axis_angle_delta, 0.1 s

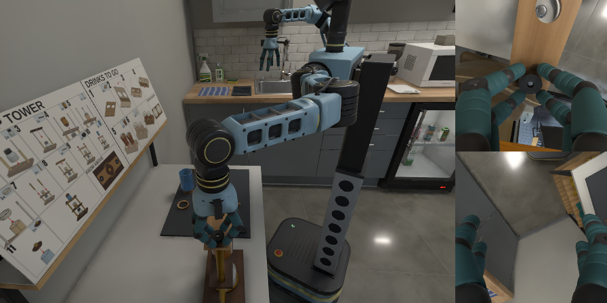R 378 -160 478, 0 0 -100, 0 100 0, 112, tips 19 -66 131, 19 66 131, -19 66 131, -19 -66 131. L 76 751 316, -1 0 -100, -71 -70 0, 12, tips 19 14 131, 19 -14 131, -19 -14 131, -19 14 131. Base. Camera -142 1022 719, 49 -71 -50, -84 -55 -3

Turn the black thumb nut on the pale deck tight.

right position: 0.0 0.0 0.0
left position: 0.0 0.0 0.0; rotation: -0.03 0.05 -1.00 0.8; gripper: 1.1; thumb: 0.0 -0.1 0.0; index: 0.0 0.3 -0.1; middle: 0.0 0.3 -0.1; ring: 0.0 -0.2 -0.1
base: 0.0 0.0 0.0
